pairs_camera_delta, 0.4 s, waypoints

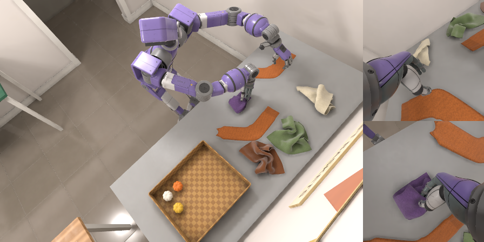R 384 -139 1406, -16 90 41, 44 -31 85, 6, tips 16 38 123, 21 59 125, 4 59 125, -13 55 122. L 596 -341 1352, 20 41 89, -76 -51 40, 47, tips 15 -16 124, 21 -78 125, 4 -78 125, -13 -78 122. Base. Camera 1311, -19 -41 -89

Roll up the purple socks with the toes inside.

R: position x=+3 y=+0 z=+4 rotation rx=-0.1 ry=-0.1 rz=-0.3 grip=-6 thumb thumb_x=+1 thumb_y=+6 thumb_z=-3 index index_x=+0 index_y=-5 index_z=-2 middle middle_x=+0 middle_y=-2 middle_z=-1 ring ring_x=+0 ring_y=+1 ring_z=+0 | L: position x=+0 y=+0 z=+0 grip=+1 thumb thumb_x=+0 thumb_y=+0 thumb_z=-1 index index_x=+0 index_y=-1 index_z=+0 middle middle_x=+0 middle_y=+0 middle_z=+0 ring ring_x=+0 ring_y=+0 ring_z=+0 | base forward=+0 left=+0 turn_left=+0.0
